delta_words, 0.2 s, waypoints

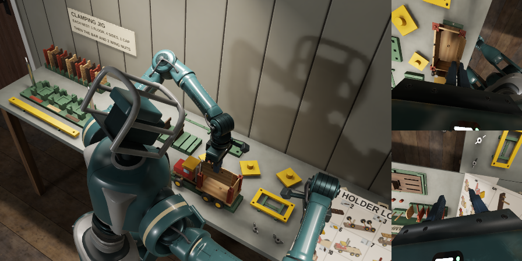R 358 940 588, 1 100 1, 18 -1 98, 56. L 115 985 861, 1 100 0, -53 0 -85, 4. Base. Camera 1983, 3 68 73, 100 -4 0

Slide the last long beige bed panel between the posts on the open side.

R right 0 tipaway 0 L left 2 down 8 close 4 B500500500
